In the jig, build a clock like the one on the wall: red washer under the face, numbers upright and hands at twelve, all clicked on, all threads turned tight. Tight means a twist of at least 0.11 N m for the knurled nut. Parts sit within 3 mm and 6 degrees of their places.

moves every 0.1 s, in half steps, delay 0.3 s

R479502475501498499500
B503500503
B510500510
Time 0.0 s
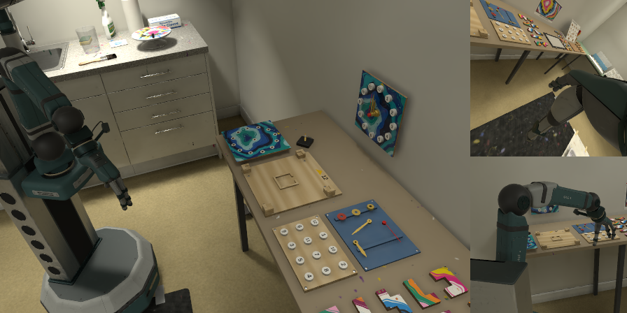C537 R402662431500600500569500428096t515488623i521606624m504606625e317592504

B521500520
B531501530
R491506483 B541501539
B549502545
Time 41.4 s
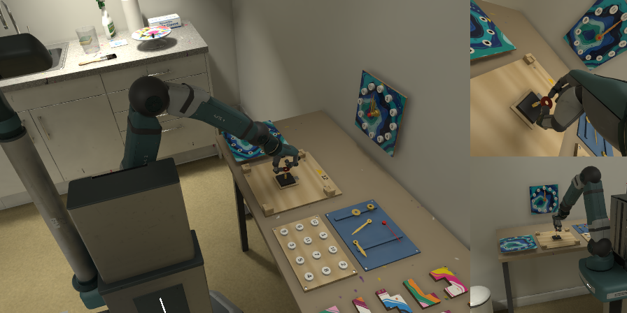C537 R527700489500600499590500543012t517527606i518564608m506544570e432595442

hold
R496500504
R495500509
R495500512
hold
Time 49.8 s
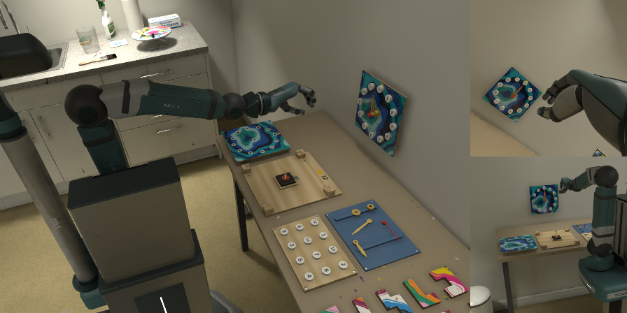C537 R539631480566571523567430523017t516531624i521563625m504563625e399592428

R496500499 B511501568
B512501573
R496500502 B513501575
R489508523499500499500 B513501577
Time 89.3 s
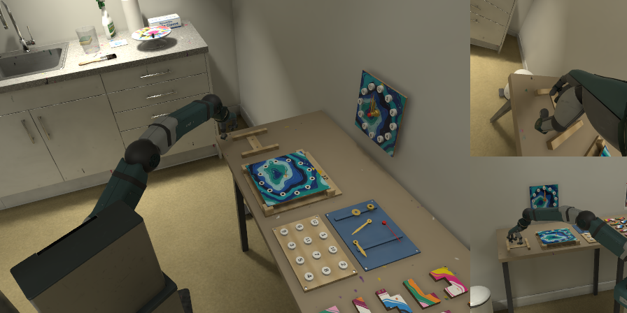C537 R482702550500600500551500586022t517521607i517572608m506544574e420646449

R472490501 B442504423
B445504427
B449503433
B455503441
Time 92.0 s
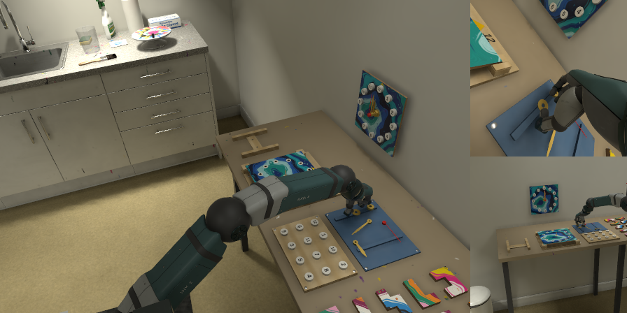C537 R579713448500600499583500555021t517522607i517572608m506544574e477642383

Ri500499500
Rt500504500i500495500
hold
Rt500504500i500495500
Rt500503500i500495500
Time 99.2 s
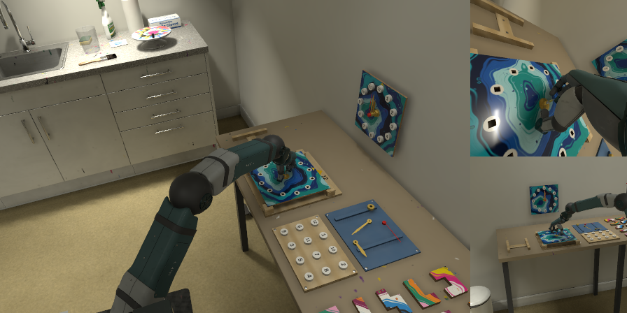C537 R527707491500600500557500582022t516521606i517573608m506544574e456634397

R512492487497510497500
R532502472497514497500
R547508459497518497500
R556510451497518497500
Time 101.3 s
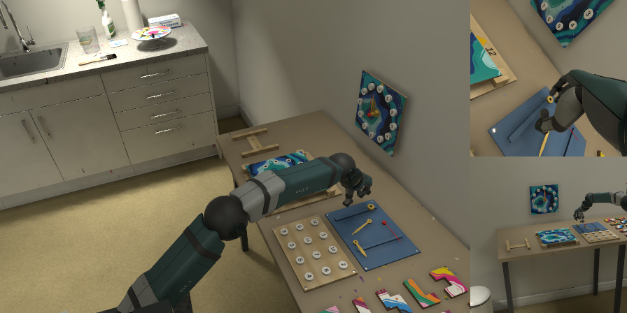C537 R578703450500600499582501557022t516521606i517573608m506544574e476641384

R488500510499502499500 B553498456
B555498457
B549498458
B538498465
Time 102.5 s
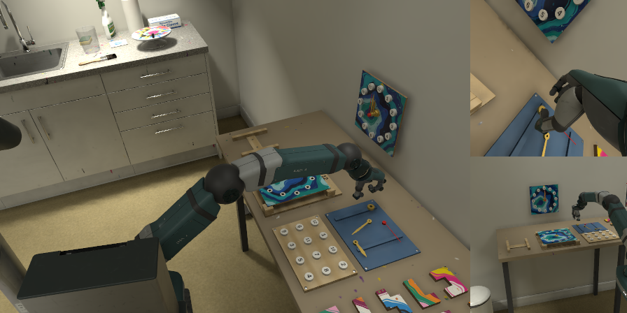C537 R588702455500600498592500538022t516521606i517573608m506544574e476639405

R505502477504506501500
R509502476504506501500
R509500478504506501500
hold
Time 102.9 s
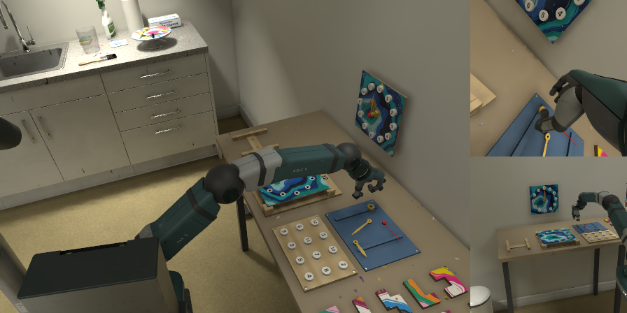C537 R588703455500600498593500538022t516521606i517573608m506544574e476639405

hold
R497500486
hold
hold
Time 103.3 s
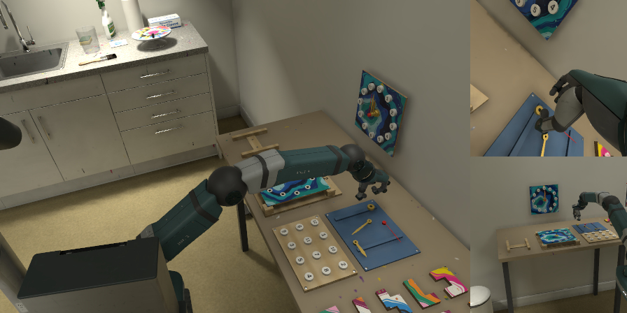C537 R591703454499600500594501534022t516521606i517573608m506544574e477641405

hold
R497500486
R495500482
R495500479
R496500477
R496500480
hold
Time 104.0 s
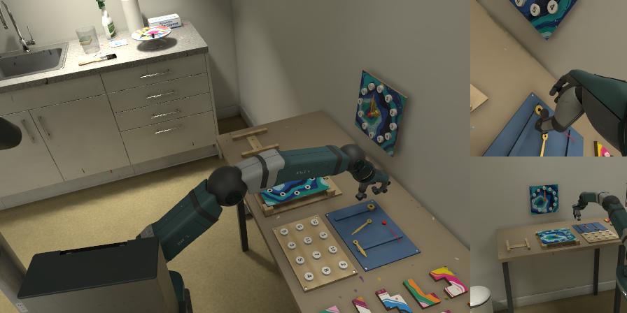C537 R590703453499600500594501534022t516521606i517573608m506544574e477641405

hold
hold
hold
hold
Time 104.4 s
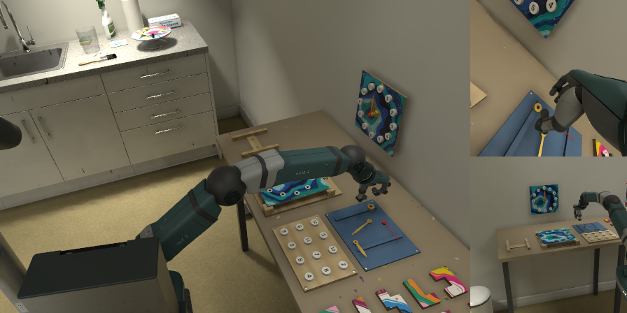C537 R590702452499600500594501534022t516521606i517573608m506544574e477640404

hold
R501528484t500502500i500498499
R505552483501500499500t500504499i500496498m500500497
R505558483t500501500i500498500m500500501
R501550484t500503499i500497499m500500498
R500528486t500499500i500500501m500500502
R500510486i500501500
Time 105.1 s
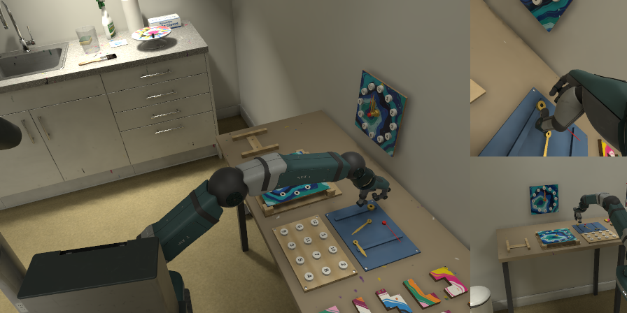C537 R591709451500600500594500533019t516523606i517571607m506544573e478641404

hold
hold
Rt501504501i501495501
Ri501496501
Ri501495500
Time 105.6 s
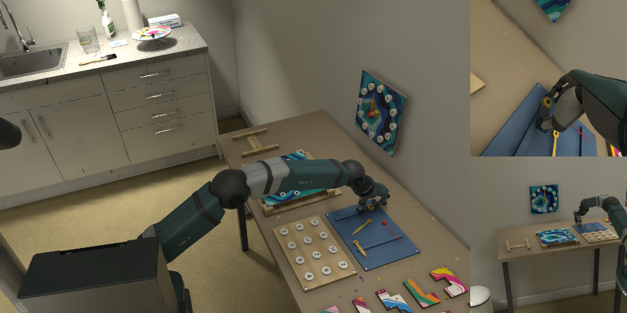C537 R592715451500600500594500533019t516523606i517571607m506544574e479643405

Rt500503500i500495500
Ri500495500
Rt500502500i500495500
Rt500503500i500495500
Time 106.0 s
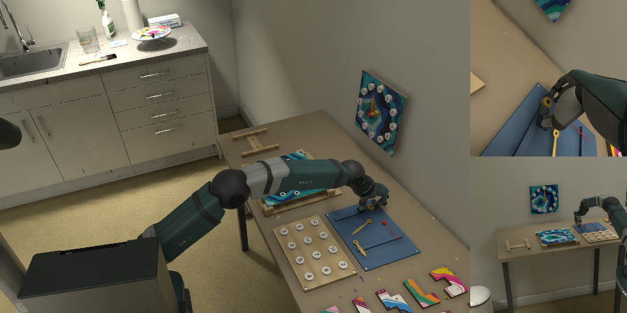C537 R592715451500600500594500533014t517526607i518566608m506544574e479643405

Rt500499499i500499499
Rt500501498i500498498m500500498
Rt501502498i501497498m500500497
Rt501504499
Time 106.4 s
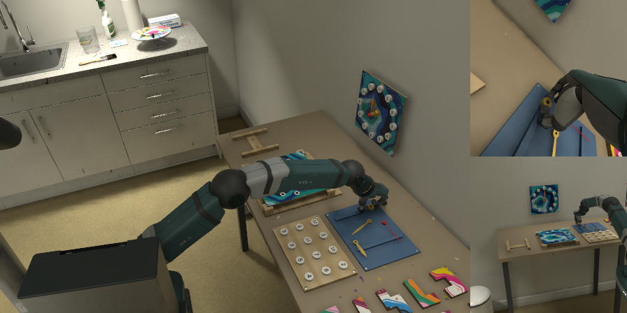C537 R592714451500600500594500533009t517528607i518562609m506544574e479643405

Rm500500497
Ri501496499m500500497
Rm500500497
Rm500500497
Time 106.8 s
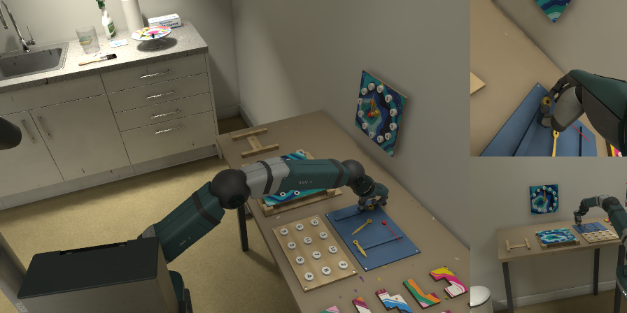C537 R592714451500600500594500533008t518529606i518562608m506544572e479643405

R498498487
R498484487t499501499i500495498m500500497
R495464487
R494442489
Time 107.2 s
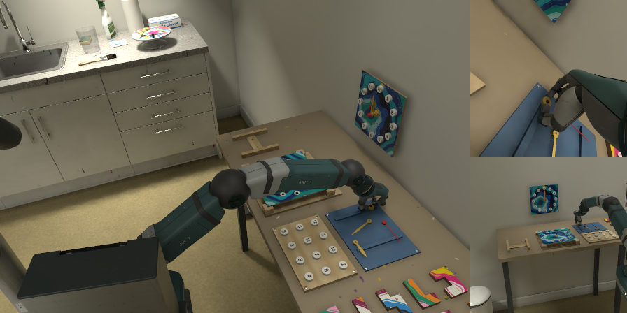C537 R592714451500600500594500533008t518530606i519562608m506544568e479643405

R487430493m500501498
R463446507501494501500
R437468523501490501500
R419486537500488500500
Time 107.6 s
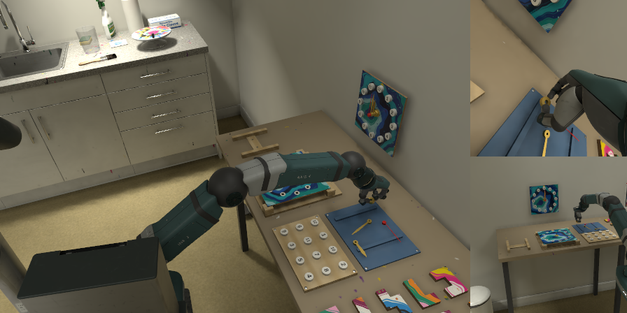C537 R591705451500600500594500533007t518530606i518561608m506544566e478641404

R410496544500484500500
R404500547500484500500
R403500551501484501500
R401500553501484501500
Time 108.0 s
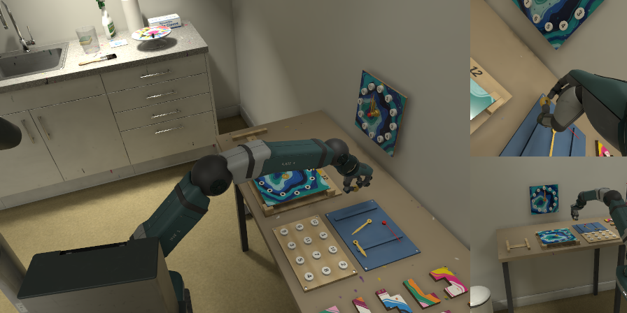C537 R577699459500600500592500540008t518530606i518561608m506545564e469632405

R403500554501482501500
R401500556500482500500
R401500556500480500500
R403500557499480501500
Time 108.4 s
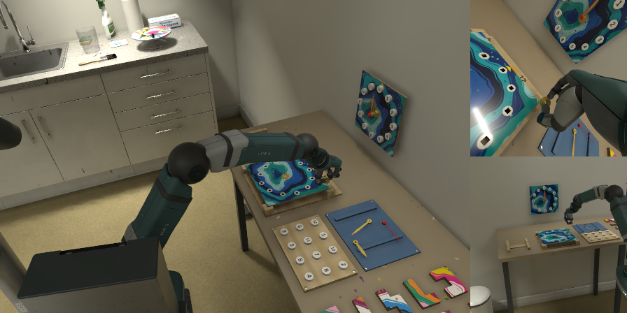C537 R557699471500600500586500551008t518530606i518561608m506545564e457622406

R407500556499482501500
R424500544501486501500
R443500532501490501500
R467500518
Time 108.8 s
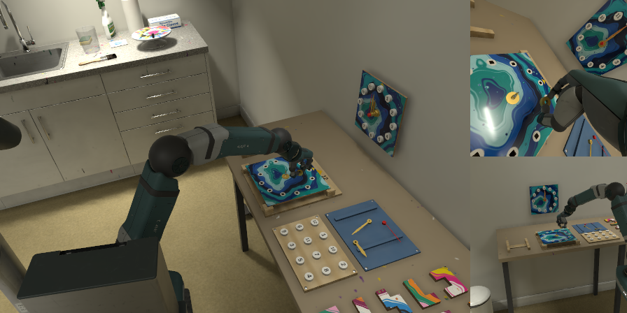C537 R537699483501600499578500563008t518530606i518561608m506545564e447617406

R485500508500498500500
hold
hold
hold
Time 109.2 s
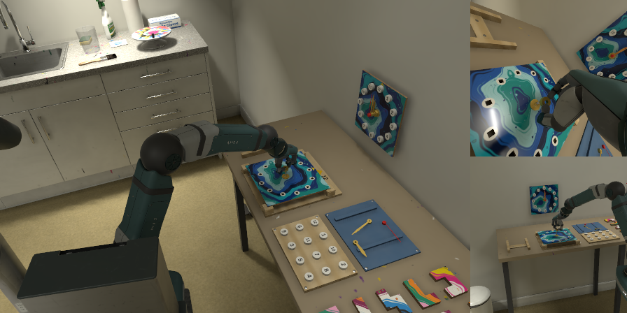C537 R527700489500600500574500568008t518530606i518561608m506545564e442616407

hold
R497500503
R497498506
R497498506500500500500
hold
R494500500
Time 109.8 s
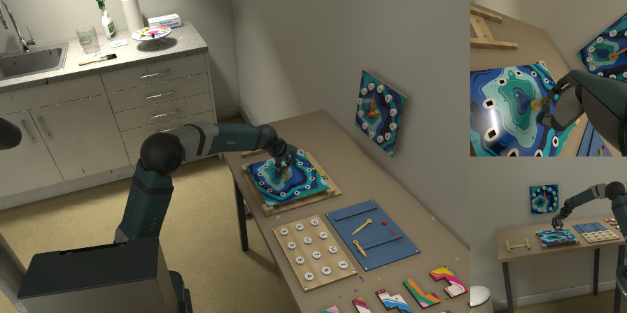C537 R527699490500600500573500568008t518530606i518561608m506545564e442616407

hold
hold
hold
hold
hold
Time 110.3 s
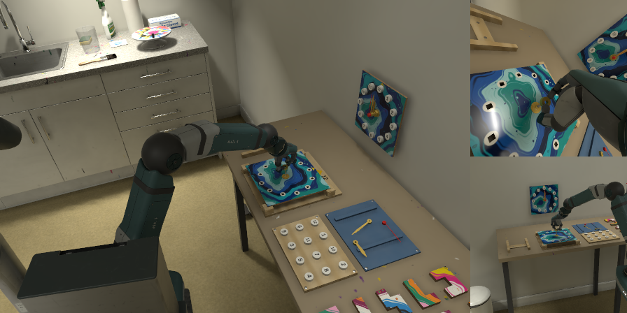C537 R527699491500600500573500568008t518530606i518561608m506545564e442616408

R499508499
R503516497
R500524497500502500500
R497526497
R496524499
R497520500
R496516499
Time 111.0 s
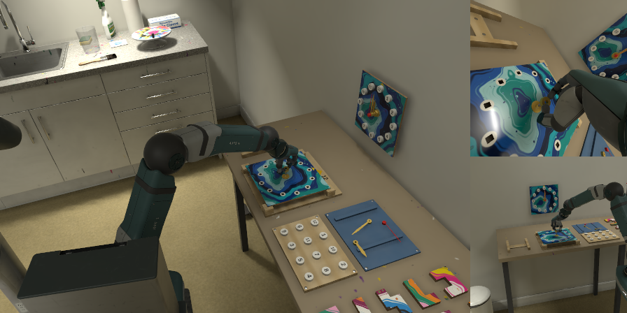C537 R528702490500600500574500568008t518530606i518561608m506545564e444617409

R496512499
R496512499
Rt499503499i501495498
hold
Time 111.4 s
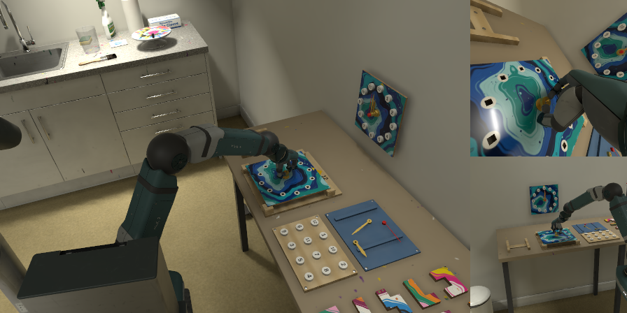C537 R528706491500600500574500567008t518530606i518561608m506545564e445618410

hold
R496502499
hold
hold
hold
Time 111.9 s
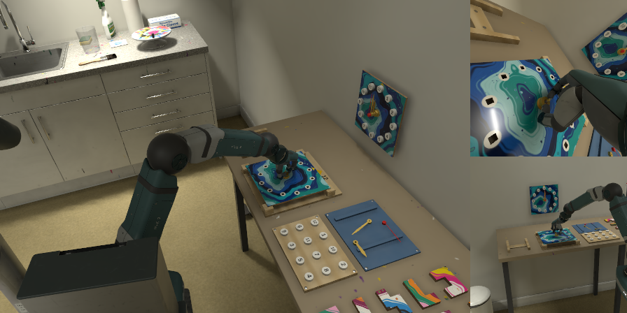C537 R528707491500600500574500567007t518531607i518561608m506545564e445618410

R496502499
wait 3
Rt499501499i500496498
Rt500501500i500499500
Rt500499500i500501500
Rt500496501i500504500
Rt499494501i499507500m500500501
Rt498483503i497519501m500499505
Rt498482511i497524514m500500506
Rt499479516i499522517m500500506
Rt502485513i500512513m500500505
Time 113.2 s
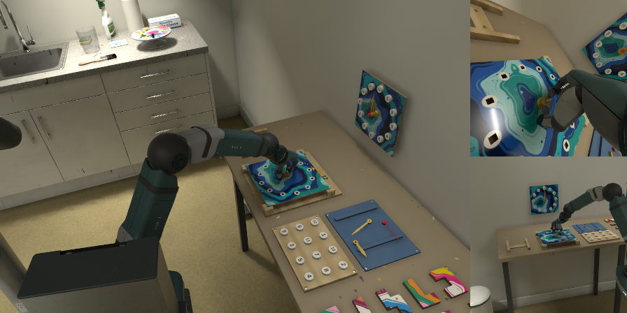C537 R528708491500600500574500568014t517526608i517566608m506545565e445618410

Rt500491507i500509506m500499504
R497514500t500495502i500510502
Rt500495500i500506500
Rt501495499m500500501
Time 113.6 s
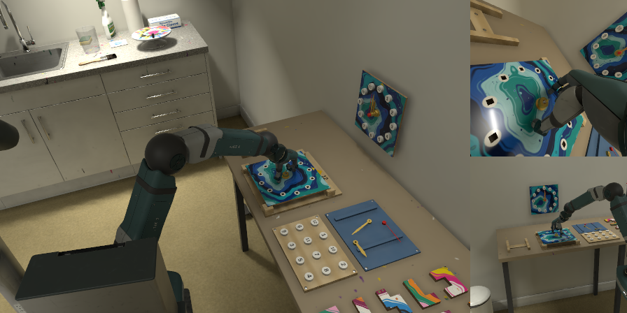C537 R528706490501600501574499567047t516505624i515589625m506544572e444617409

Rt500498499i501504499
Rt499504500i500498500m500500499
R494512497t499505501i500496501m500500497
R497508497
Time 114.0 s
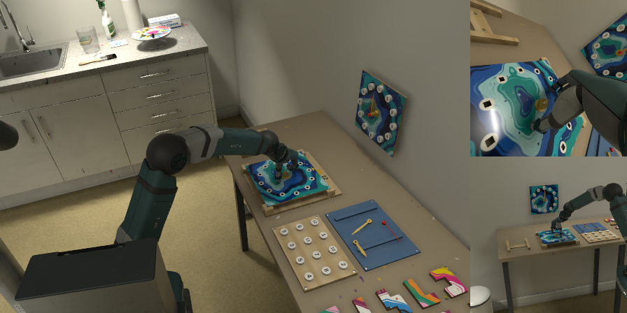C537 R528706491500600500574500567052t516502624i515595626m506543574e445618410

R501500490m500500497
R508496483500504500500t499505501m500500497
R513494477500506500500m500500497
R512494476t500502500m500500497
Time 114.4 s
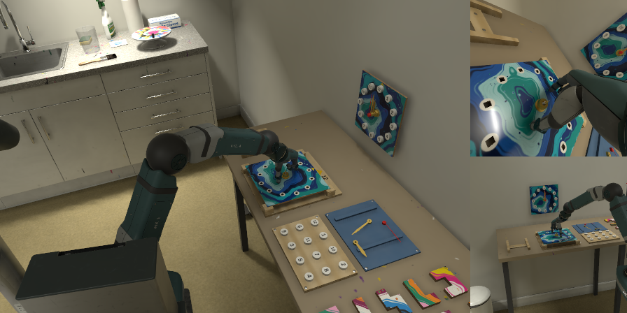C537 R528706491500600500574500567051t516503625i515595626m506543571e445618410

R501494482499502501500i500499500m500500497
R488494486497502503500m500500497
R481496488497500503500t500495499i500504499m500500507
R478498488496498504500t500492499i500502498m500500506
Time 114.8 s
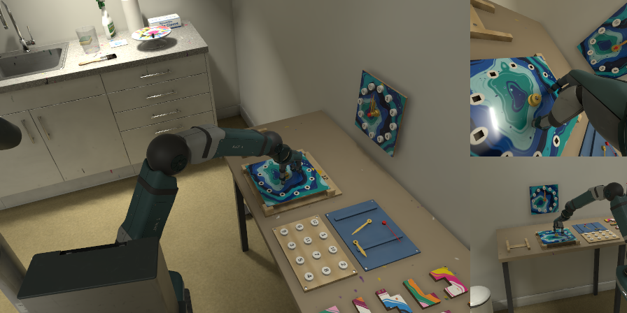C537 R531705487499600499576501565045t515508625i515591627m506544568e445617408

R480498489496498504500i500502499m500500506
R481496491496500504500m500500503
R480496489496500504500m500500502
R480498489497500503500
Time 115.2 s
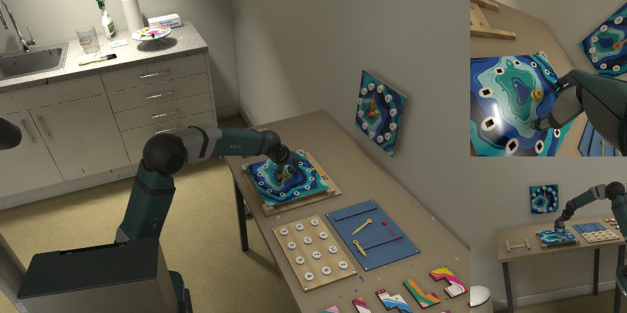C537 R528704485496600497575505565050t515503624i515593626m506543572e443616407

R478500488
R478502488499498501500
R476502488
R473502491500498500500
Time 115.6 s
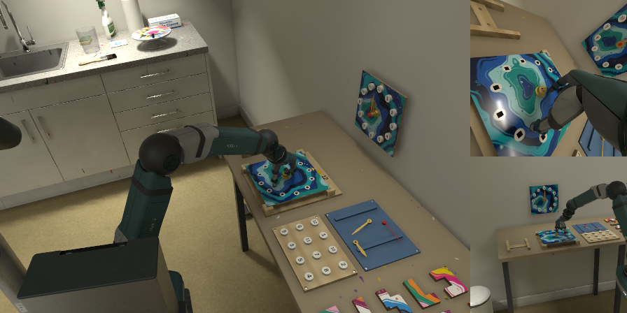C537 R524703483494600495575508565053t516500624i515593626m506543574e442615406

R473500494
R474500498500498500500
R476500505500496500500i501498500
R478500512i503497500
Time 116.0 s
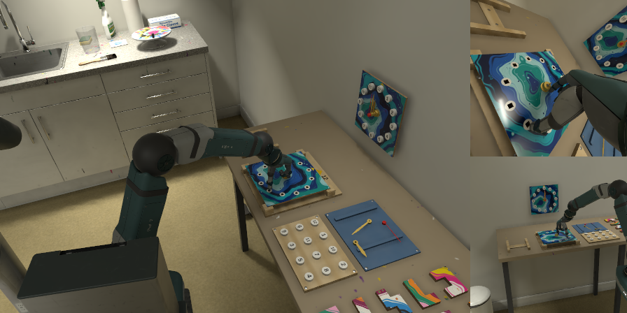C537 R520704480494600494574509566054t516500624i514595625m506543574e439613404

R482500519500494500500i503497500
R487502523
R494502524i503504500
R501500523500498500500i503506500
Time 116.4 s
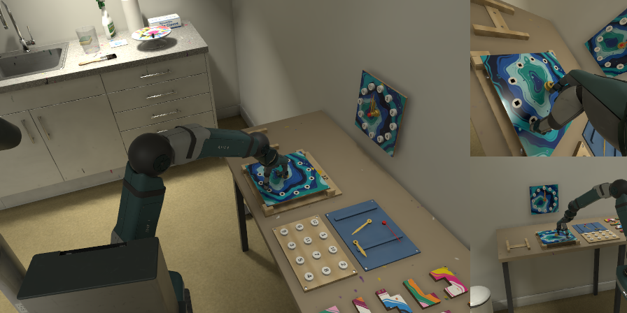C537 R517703480493600495574509567051t516500624i512590625m506543574e437612402

R508500521i503509500
R513500515i502513500
R519502506i500516499
R521502498500504500500i500516498
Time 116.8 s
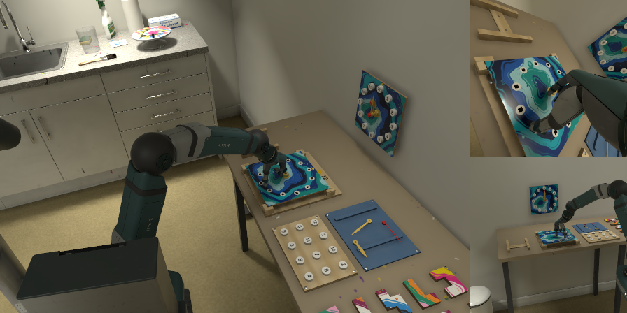C537 R517704484493600494572509569047t516500624i516581626m506543574e438613404

R518500487i497512497
R509498478501504499500
R498498479501504499500i497496500
R495500482i498493501
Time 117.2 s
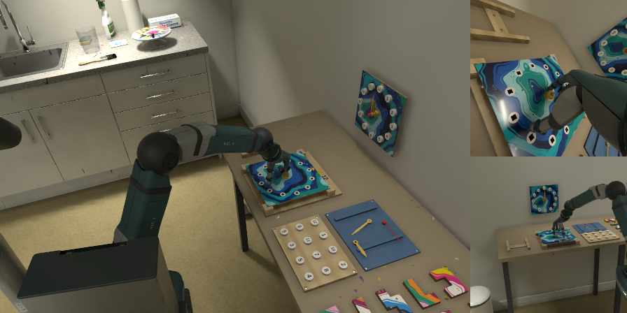C537 R521704486493600493573509568055t516500624i519598625m506543574e440615407

R489500482500502500500i499492502
R482500484i500493502
R478500491i500492502
R476500497500498500500i501491502
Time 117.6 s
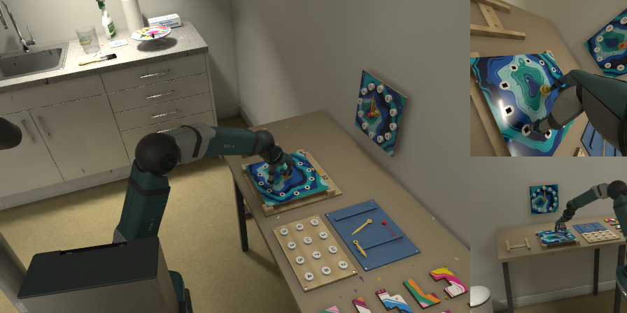C537 R521704482494600494574509567056t516500624i515598624m506543574e440614405

R476500505500496500500
R479500511499494499500
R484500518i502499500
R489500520500496500500i502502499
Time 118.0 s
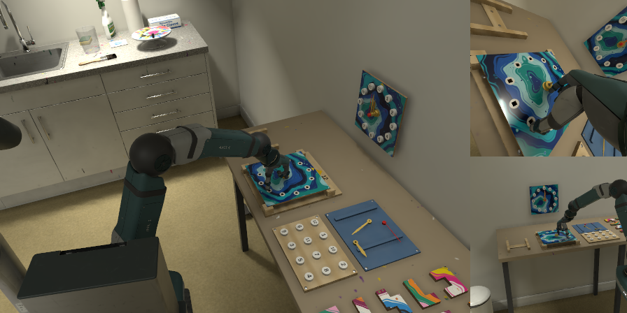C537 R518704480494600494574509567052t516500624i514591626m506543574e437613403

R496500521i502504499
R501500520i501507499
R508500518i501510499
R513502512
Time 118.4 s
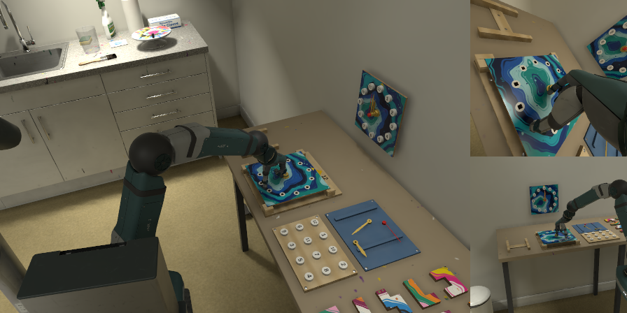C537 R516704483494600494572509569049t516500624i515585626m506543574e437613403

R517502505500502500500i499515499
R521502498500504500500i499517498
R524504489500506500500i498519498
R522506482i496517497
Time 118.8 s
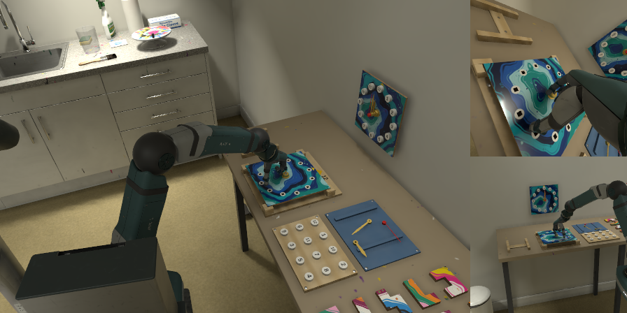C537 R517703486494600494571509569047t516500624i519581626m506543574e439614406

R511504477500504500500
R495498476501504499500i496499500
R482492475i498492502
R481498482i499491502
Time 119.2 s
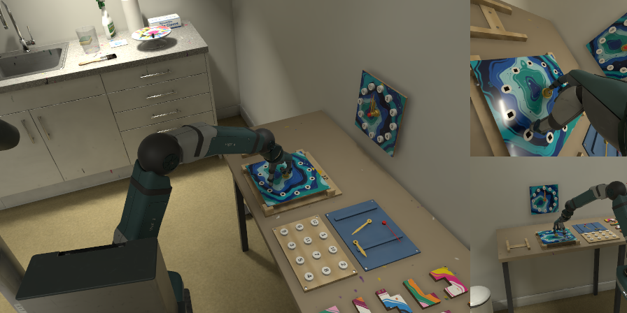C537 R522704484493600493573510567057t516500624i517602624m506543574e441615407

R483502492i501492502
R479500496500498500500i502492501
R476500502500496500500i503492501
R476500511499494501500i503493501
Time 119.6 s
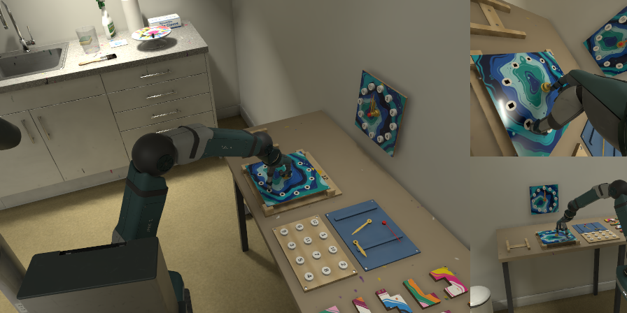C537 R520704480494600494574508566056t516500624i513599624m506543574e439613403

R481502518
R485502525500494500500
R495502523i502503500
R502500521i502506500
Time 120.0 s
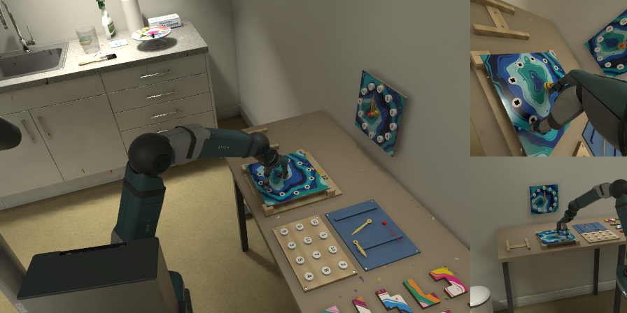C537 R517704481493600494573509568050t516500624i514588625m506543574e437612402

R508502518i501508500
R513502512500500500500i500512499
R517502505500502500500i499515499
R518502498500504500500i499514498
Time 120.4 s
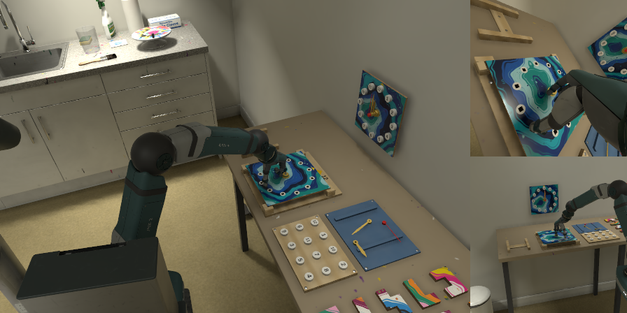C537 R517704485494600494572509569047t516500624i517582626m506543574e438613405

R512500492i498511498
R504498493i498505499
R497498497i497498500
Ri498494501
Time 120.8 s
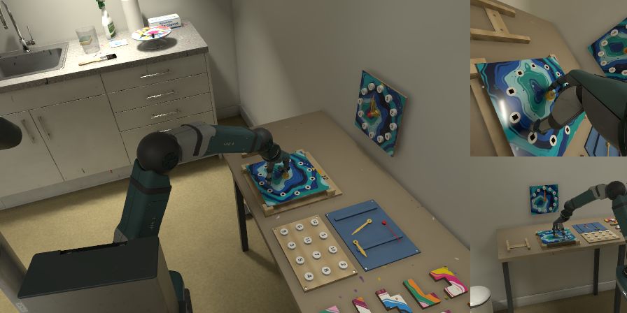C537 R520704486493600494572509568055t516500624i518597625m506543574e440615407

R497500497
R500500492500502500500
R502500483500504500500i500495500
R501500479
